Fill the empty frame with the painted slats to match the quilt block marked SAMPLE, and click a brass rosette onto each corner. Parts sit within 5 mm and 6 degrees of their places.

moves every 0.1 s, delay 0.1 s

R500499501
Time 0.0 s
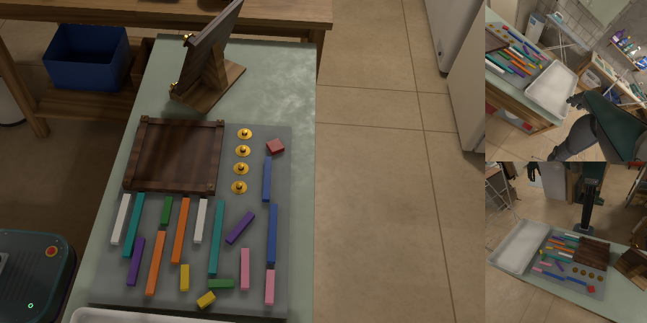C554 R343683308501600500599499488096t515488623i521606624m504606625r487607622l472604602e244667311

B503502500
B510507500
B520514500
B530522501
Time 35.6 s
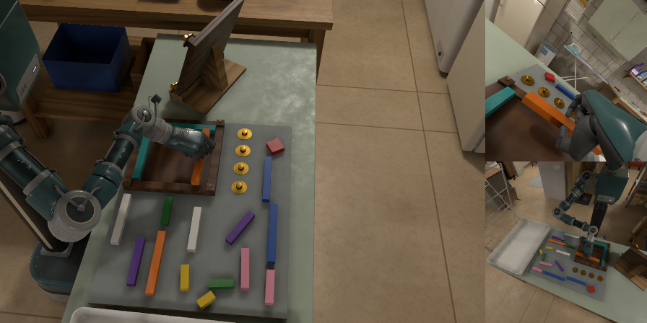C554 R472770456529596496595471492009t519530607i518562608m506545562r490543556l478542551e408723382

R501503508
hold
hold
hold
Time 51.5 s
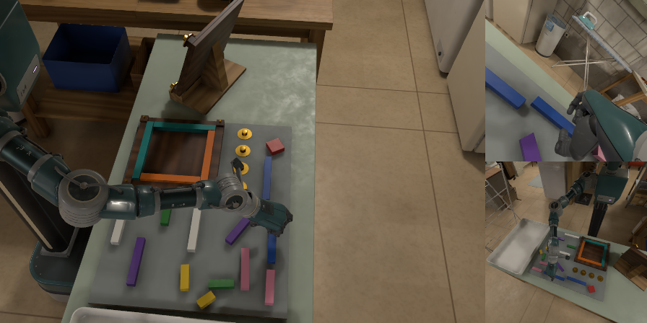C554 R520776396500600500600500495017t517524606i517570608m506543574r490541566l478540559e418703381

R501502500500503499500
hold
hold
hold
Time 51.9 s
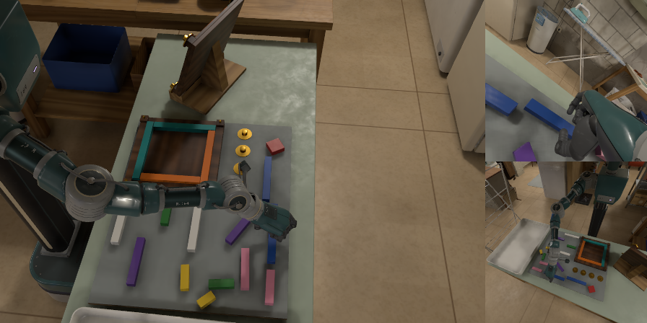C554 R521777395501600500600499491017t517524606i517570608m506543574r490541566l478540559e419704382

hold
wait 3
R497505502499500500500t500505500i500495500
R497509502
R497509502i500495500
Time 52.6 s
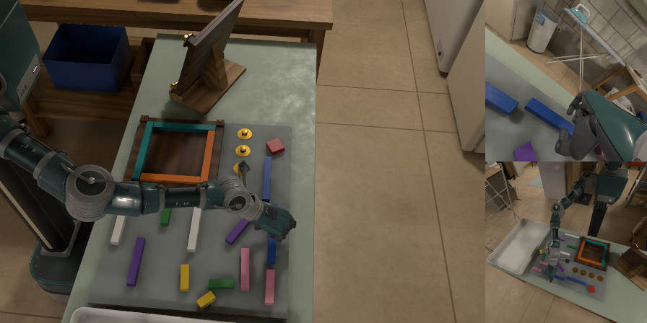C554 R521779396501600499600499491012t517527606i517566608m507543574r490541566l478540559e419705383

Ri500495500
Rt500501500i500495500
Rt500502500i500495500
Ri500500499
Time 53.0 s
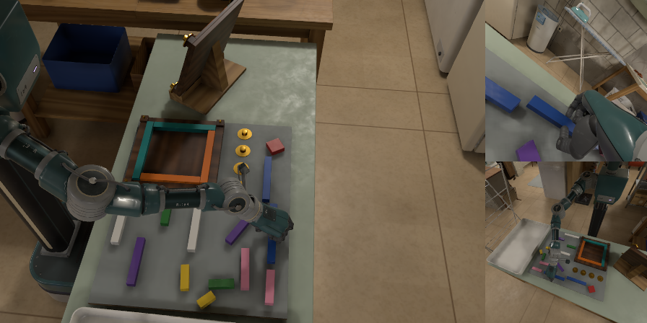C554 R521780396501600499600499491008t517529607i518562608m507543574r490541566l478540559e419705383

Rt500502498i500497498r500500499
Rt501503498i501496498m500500498r500500497l501500498
Rt501503498i501495498m500500497
Rt501504498i501494498m500500497r500500497l501500497
Rt500505498i501493498m500500497r500500497
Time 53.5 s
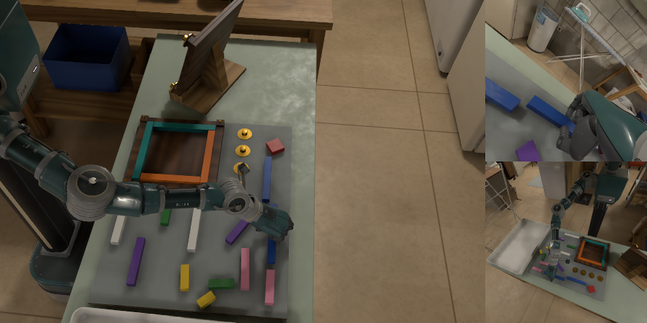C554 R521780396501600499600499491008t518530607i518562608m507543572r490541564l479540558e419705383

Ri501493497m500500497r500500497l500500498
R498492501t500506497i501492497m500500497r500500497l500500498
R498480501
R493470505500500500500t501507496i502491496m500500497r500501497l500501498
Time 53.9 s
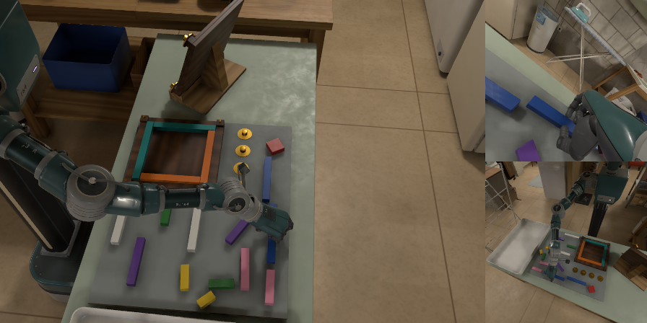C554 R521779396501600499600499491008t517530607i518562608m507543568r490540560l479540555e418704381

R483468513e492481478
R471473523t501508496m500500497r500501498l500501498
R461481531
R455490535501500500500t500508496i501491495m500501498r499501498l500501498
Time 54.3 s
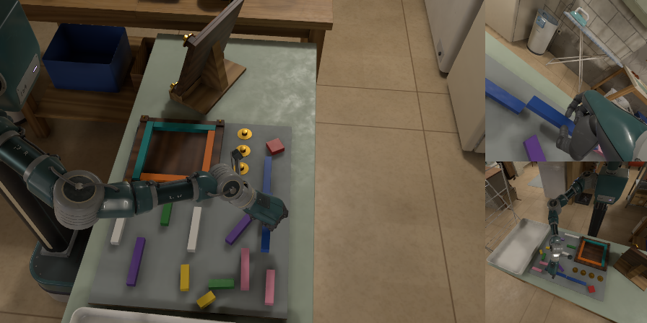C554 R513767402501600499600499491008t518530607i519562608m507543565r490541558l478541553e413697371

R454496537
R454499537501500501500e489501488
R454501538501500501500e492502492
R454500537e493502493
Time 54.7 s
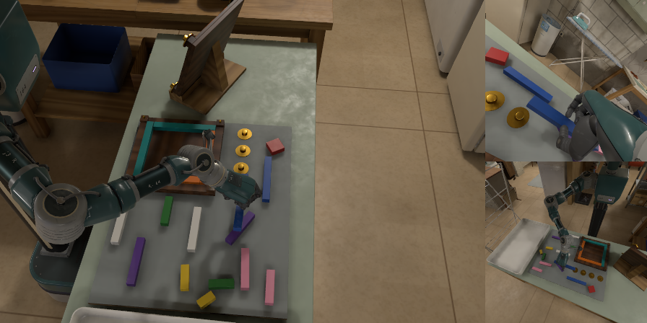C554 R495766416502600500600498491008t518530607i518562608m507544564r490542556l478542551e408698365

R453501537
R454500536501500501500
R454500536
R455500537
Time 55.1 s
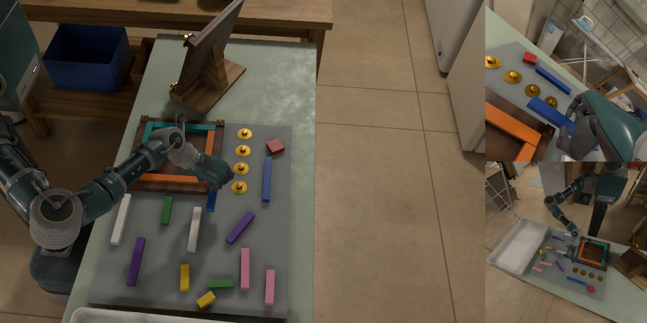C554 R477766430501600501600499490008t518530607i518562608m507544564r490542556l478542551e406701365

R455500537501500500500e504509508
R454500537e506510511
R454500536e507512513
R455500537e509515518
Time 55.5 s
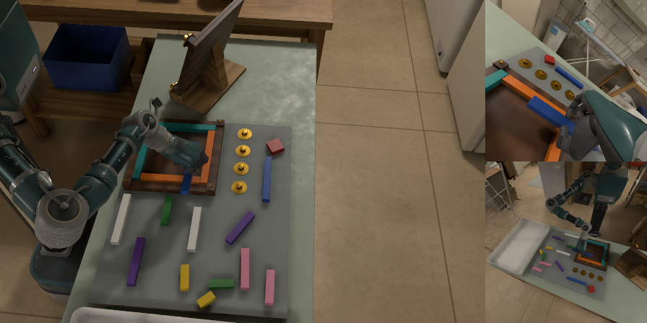C554 R459766445502600502600498490008t518530607i518562608m507544564r490542556l478542551e409706369

R455500536501500500500e510516522
R457502534
R461505531
R469507526
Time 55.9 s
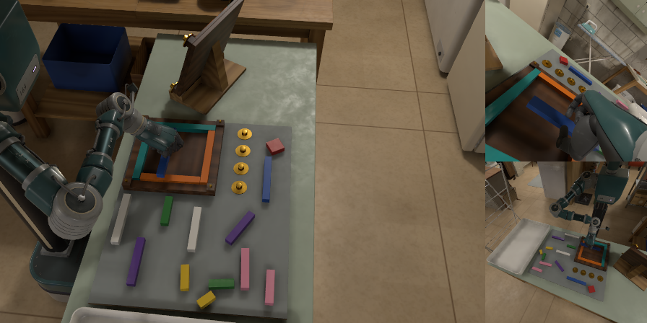C554 R442767459502600503599498490008t518530607i518562608m507544564r490542556l478542551e412713379

R477508520
R485506512
hold
R498500502
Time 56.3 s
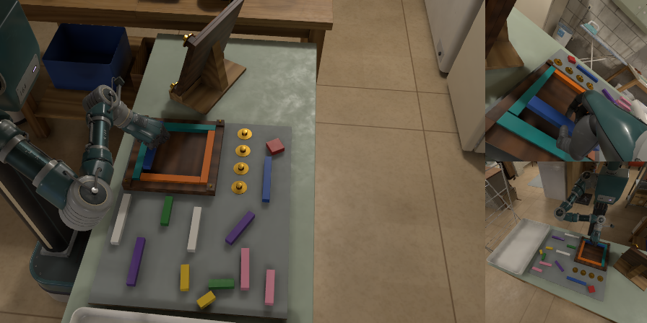C554 R434769466502600503600499490008t518530607i518562608m507544564r490542556l478542551e413718384

hold
hold
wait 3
R500501500
hold
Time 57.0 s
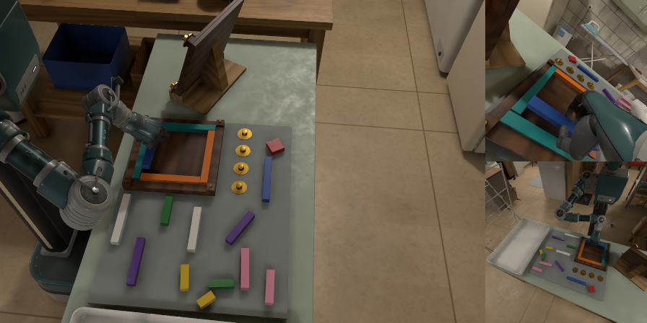C554 R434769466502600503600499490008t518530607i518562608m507544564r490542556l478542551e413718384

hold
hold
R499506501504498500500e495498490
R499511500507496500500e490499484
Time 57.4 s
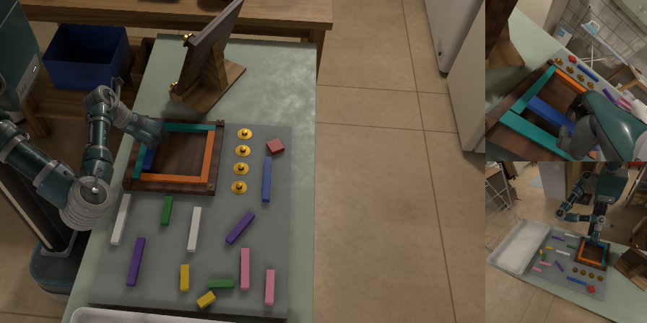C554 R434770466502600505600499491008t518530607i518562608m507544564r490542556l478542551e412718383

R498511498506497500500e490500485
R498506498
R497507501498500500500
R496510503495500501500
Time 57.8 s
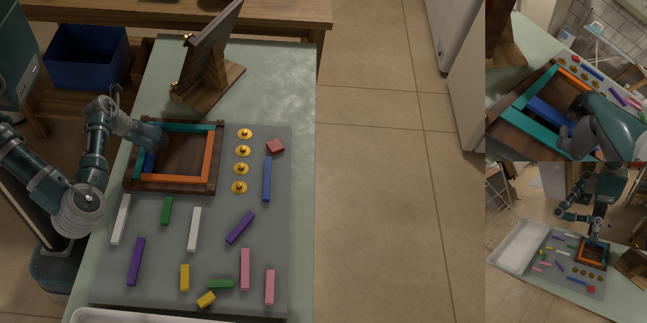C554 R434774465501600509600499494008t518530607i518562608m507544564r490542556l478542551e410718380

R493509504
R491504502498500500500
R493501501
hold
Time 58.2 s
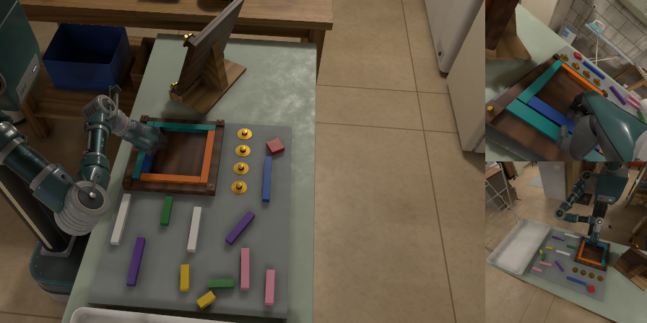C554 R431777466501600506600499494008t518530607i518562608m507544564r490542556l478542551e410720382

hold
Rt499506497i501493497m500501499
R499500501t500502499i501497499m500500499
Rt500499500i500501500m500499500
Rt500498500m500499501
Rt500497501i500503500
